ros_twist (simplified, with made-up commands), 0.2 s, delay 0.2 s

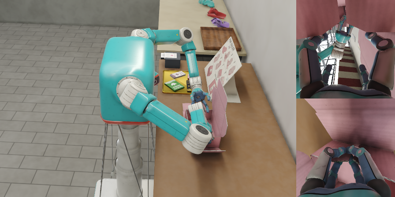R 417 -154 45, 38 1 -93, -68 69 -27, 2, tips 0 -7 123, 7 0 123, 0 8 123, -8 0 122. L 394 48 126, 2 -100 -8, 76 7 -65, 105, tips 0 59 123, 55 0 124, 0 -59 123, -60 0 123. Base. Camera 91 -1432 1174, 1 83 -56, 100 1 2

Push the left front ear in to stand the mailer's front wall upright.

right_twist: {linear: {x: 0.000, y: 0.000, z: 0.000}, angular: {x: 0.00, y: 0.00, z: 0.00}}
right_gripper: {position: 0.000}
right_thumb: {thumb_x: 0.000, thumb_y: 0.000, thumb_z: 0.000}
right_index: {index_x: 0.000, index_y: 0.000, index_z: 0.000}
right_middle: {middle_x: 0.000, middle_y: 0.000, middle_z: 0.000}
right_ring: {ring_x: 0.000, ring_y: 0.000, ring_z: 0.000}
left_twist: {linear: {x: 0.010, y: 0.000, z: -0.020}, angular: {x: 0.02, y: 0.16, z: 0.03}}
left_gripper: {position: 0.106}
left_thumb: {thumb_x: 0.000, thumb_y: 0.000, thumb_z: 0.000}
left_index: {index_x: 0.014, index_y: 0.000, index_z: -0.003}
left_middle: {middle_x: 0.000, middle_y: 0.000, middle_z: 0.000}
left_ring: {ring_x: 0.000, ring_y: 0.000, ring_z: 0.000}
cmd_vel: {linear: {x: 0.000, y: 0.000}, angular: {z: 0.00}}
